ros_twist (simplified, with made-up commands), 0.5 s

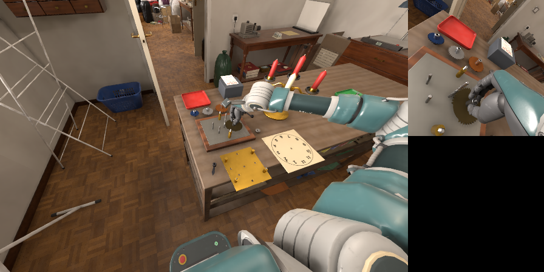R 517 -326 908, 0 1 -100, 98 -19 0, 8, tips 15 32 124, 24 54 125, 6 56 126, -10 41 64, -21 39 58. Base. Head -20 50. Camera 125 -31 1355, 60 -22 -77, -34 -94 0

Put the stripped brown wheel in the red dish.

twist: {linear: {x: 0.000, y: 0.000, z: 0.021}, angular: {x: 0.00, y: 0.00, z: 0.00}}
gripper: {position: 0.000}
thumb: {thumb_x: 0.002, thumb_y: 0.002, thumb_z: 0.000}
index: {index_x: 0.000, index_y: -0.003, index_z: 0.000}
middle: {middle_x: 0.001, middle_y: -0.003, middle_z: -0.002}
ring: {ring_x: 0.000, ring_y: 0.000, ring_z: -0.006}
little: {little_x: 0.001, little_y: 0.001, little_z: -0.005}
cmd_vel: {linear: {x: 0.000, y: 0.000}, angular: {z: 0.000}}
head: {pan: 0.00, tilt: 0.00}
